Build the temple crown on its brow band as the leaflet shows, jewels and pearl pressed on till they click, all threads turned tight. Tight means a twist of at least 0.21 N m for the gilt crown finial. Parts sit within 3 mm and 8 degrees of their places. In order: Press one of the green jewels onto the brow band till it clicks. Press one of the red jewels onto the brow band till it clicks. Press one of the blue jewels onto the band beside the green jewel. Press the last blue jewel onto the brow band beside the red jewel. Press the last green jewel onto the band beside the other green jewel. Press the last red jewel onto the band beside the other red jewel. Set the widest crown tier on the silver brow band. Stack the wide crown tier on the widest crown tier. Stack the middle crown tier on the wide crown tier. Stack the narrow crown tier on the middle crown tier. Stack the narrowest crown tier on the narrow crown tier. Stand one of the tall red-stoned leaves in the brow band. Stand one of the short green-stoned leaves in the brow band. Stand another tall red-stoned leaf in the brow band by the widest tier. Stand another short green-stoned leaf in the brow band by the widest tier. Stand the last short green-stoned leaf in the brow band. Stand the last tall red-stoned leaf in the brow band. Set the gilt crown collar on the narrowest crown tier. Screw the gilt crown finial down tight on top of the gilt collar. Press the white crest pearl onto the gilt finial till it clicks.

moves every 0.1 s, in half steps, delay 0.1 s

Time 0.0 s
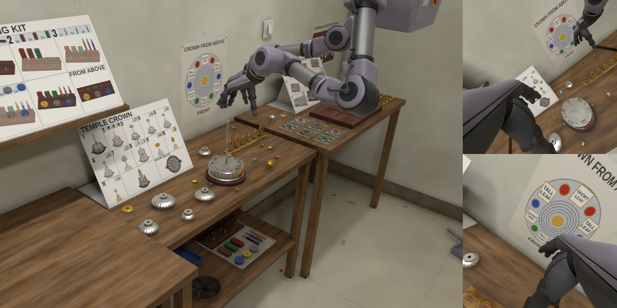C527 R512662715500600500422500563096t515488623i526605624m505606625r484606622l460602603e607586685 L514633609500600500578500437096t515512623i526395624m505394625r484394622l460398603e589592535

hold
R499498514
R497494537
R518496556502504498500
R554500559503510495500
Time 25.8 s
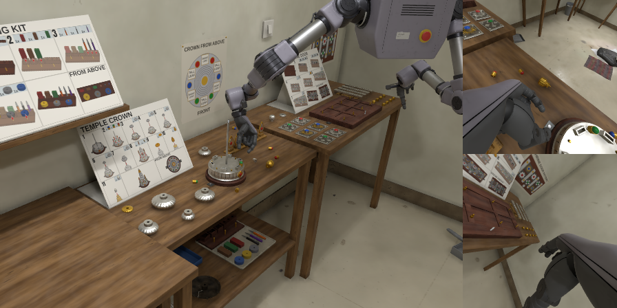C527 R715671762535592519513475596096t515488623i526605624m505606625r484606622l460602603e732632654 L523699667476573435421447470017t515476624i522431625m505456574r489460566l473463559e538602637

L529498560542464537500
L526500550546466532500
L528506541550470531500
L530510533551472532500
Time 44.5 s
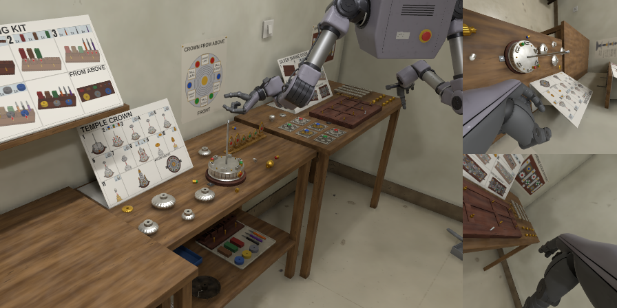C527 R715671762535592519513475596096t515488623i526605624m505606625r484606622l460602603e732632654 L500659689400493495503418558017t515476624i522431625m505457574r489460566l473462559e566624631

L462526546546470481500
L478500523556476494500
L506482499560482505500
L526472487561484511500
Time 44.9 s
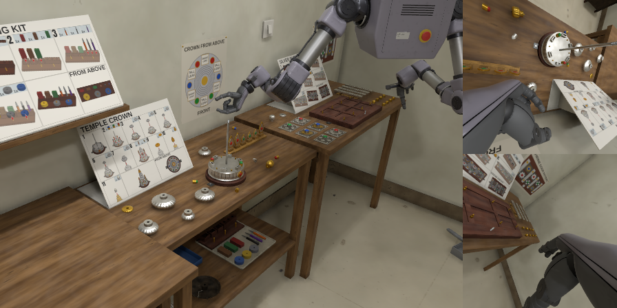C527 R715671762535592519513475596096t515488623i526605624m505606625r484606622l460602603e732632654 L493663697403508475486404524017t515476624i522431625m505457574r489460566l473462559e556624644

L541474487560482513500
L547482490559478510500
L543490494558472508500
L532494495553466507500
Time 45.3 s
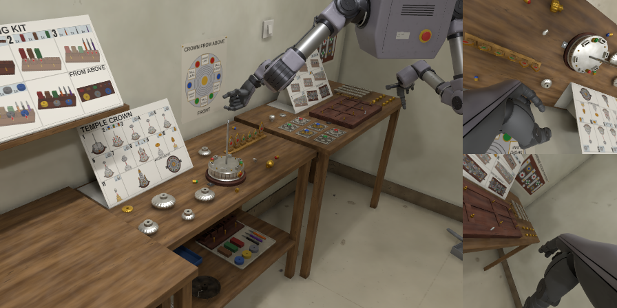C527 R715671762535592519513475596096t515488623i526605624m505606625r484606622l460602603e732632654 L502659694407513466493402479017t515476624i522431625m505457574r489460566l473462559e547610632

L523500501551460508500
L513504503546456507500
L506506508546456507500
L500508510545454508500
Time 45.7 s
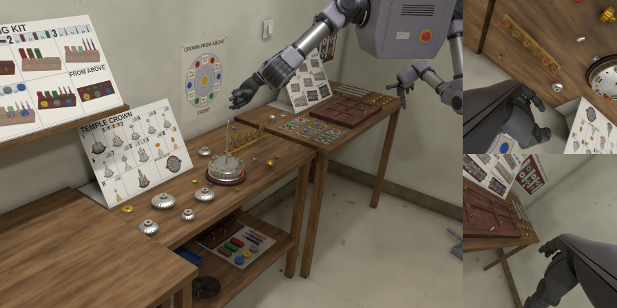C527 R715671762535592519513475596096t515488623i526605624m505606625r484606622l460602603e732632654 L507659693419524447510416447017t515476624i522431625m505457574r489460566l473462559e545606631

L495510512542452509500
L494512513542450509500
L492512516541452510500
L490512518541452510500
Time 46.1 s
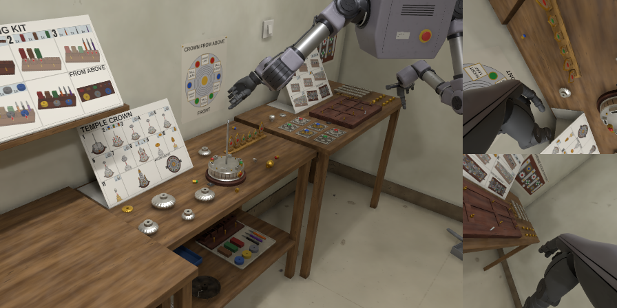C527 R715671762535592519513475596096t515488623i526605624m505606625r484606622l460602603e732632654 L507662696439539431537437431017t515476624i522431625m505457574r489460566l473462559e546609634

L492514522541452510500
L491514521538456510500
L493510515523470506500
hold
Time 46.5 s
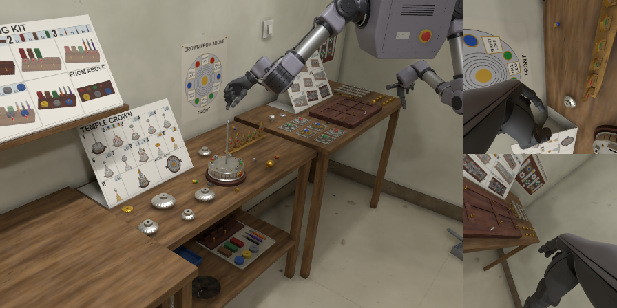C527 R715671762535592519513475596096t515488623i526605624m505606625r484606622l460602603e732632654 L506666700459556428563460434017t515476624i522431625m505457574r489460566l473462559e548614638

L500500500
hold
hold
hold
L495508512516480505500
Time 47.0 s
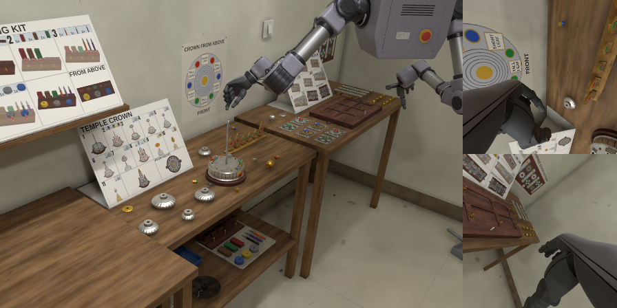C527 R715671762535592519513475596096t515488623i526605624m505606625r484606622l460602603e732632654 L506666700461556427565461435017t515476624i522431625m505457574r489460566l473462559e548615639

L492514522534460509500
L493518531540450512500
L495518532538450510500
L498522534540450512500
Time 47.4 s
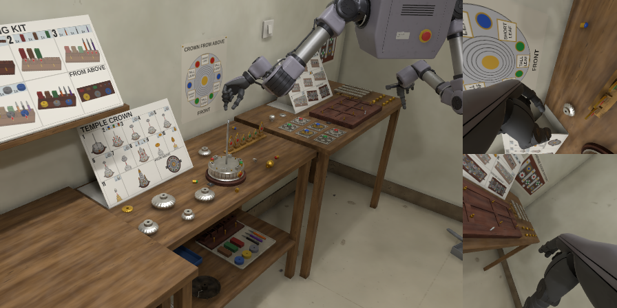C527 R715671762535592519513475596096t515488623i526605624m505606625r484606622l460602603e732632654 L505669704474568431580476446017t515476624i522431625m505457574r489460566l473462559e550619644

L498522534538452513500
L502526535538452513500
L508528538537452515500
L512532539540452517500
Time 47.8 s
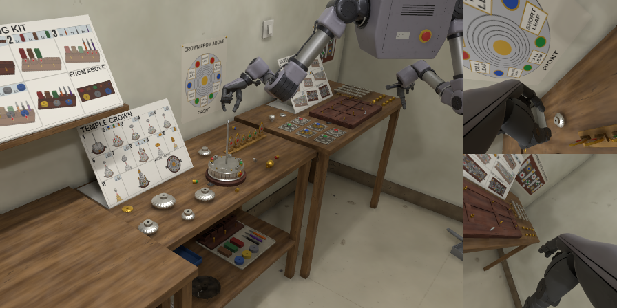C527 R715671762535592519513475596096t515488623i526605624m505606625r484606622l460602603e732632654 L505674712490584446597495474017t515476624i522431625m505457574r489460566l473462559e555626652

L515534538540452517500
L517540540540452517500
L517542542539454519500
L519546546540454520500
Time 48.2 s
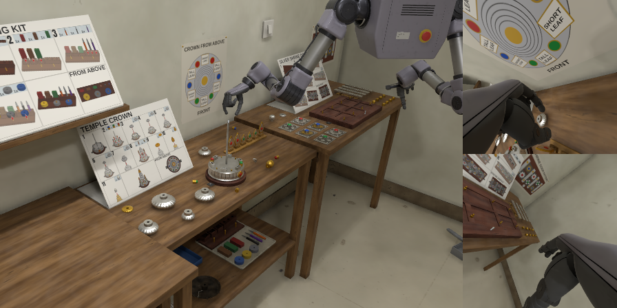C527 R715671762535592519513475596096t515488623i526605624m505606625r484606622l460602603e732632654 L508682721494595470599509511017t515476624i522431625m505457574r489460566l473462559e564634660

L516546550540454520500
L514546553540452517500
L512546554540450517500
L513544557540452517500
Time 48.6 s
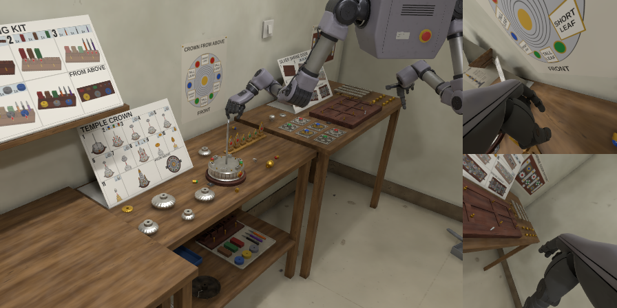C527 R715671762535592519513475596096t515488623i526605624m505606625r484606622l460602603e732632654 L511692732487599495587514547017t515476624i522431625m505457574r489460566l473462559e573639672

L514542558539452516500
L519542559540452515500
L520542561540452515500
L521540556535456514500
